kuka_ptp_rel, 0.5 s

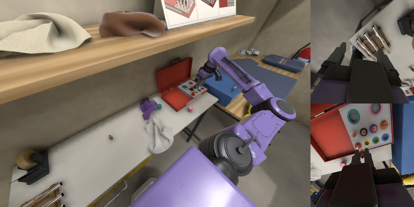R joints 105 104 89 92 -53 -117 35, 374 -633 115, 15 0 -99, -13 -99 -2, 16. L joints 136 105 63 136 39 143 -162, 319 380 121, 0 0 -100, 64 -77 0, 94. Torso joints 670. Base. Head -38 48. Camera 112 -49 554, 53 -41 -74, -62 -79 0

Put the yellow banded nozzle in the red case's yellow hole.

R: PTP_REL {A1 -0.91, A2 -0.42, A3 -4.98, A4 -2.31, A5 -3.90, A6 8.14, A7 -5.48}
R: GRIP(0.2)
